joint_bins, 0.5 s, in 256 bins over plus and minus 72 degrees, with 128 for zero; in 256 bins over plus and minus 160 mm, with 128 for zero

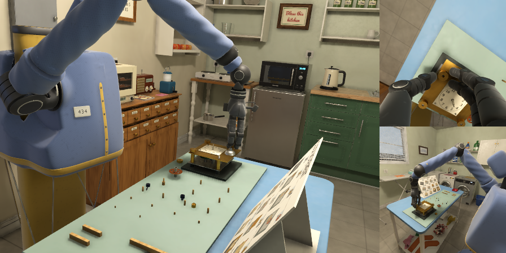R joints 136 -10 -121 94 -46 42 -109, 652 274 108, 0 0 -100, 60 -80 0, 27, tips 0 -25 177, 15 24 178, -15 24 178. Torso joints 455. Base. Camera 1141 -782 472, -53 81 -26, 82 57 8

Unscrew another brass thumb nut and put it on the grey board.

116 132 143 124 102 120 219 45 128 128 128 128 128 128 128 128 128 128 128 128 128
